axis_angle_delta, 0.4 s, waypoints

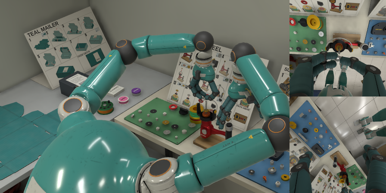R 482 -157 255, 1 0 -100, -90 43 0, 126, tips 0 -75 146, 12 74 147, -12 74 147. L 556 85 196, 0 0 -100, 13 -99 0, 6, tips 0 14 130, 12 -8 131, -12 -10 131. Base. Camera -537 -1011 1153, 51 69 -52, 77 -63 -8

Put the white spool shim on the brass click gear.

right position: 0.0 0.0 -0.1; rotation: 0.52 -0.84 0.13 0.1
left position: 0.0 -0.1 -0.3; rotation: -0.97 -0.25 -0.05 0.2; gripper: 0.0; thumb: 0.0 -0.4 -0.3; index: 0.0 0.3 -0.1; middle: 0.0 0.3 -0.2
base: 0.0 0.0 0.0
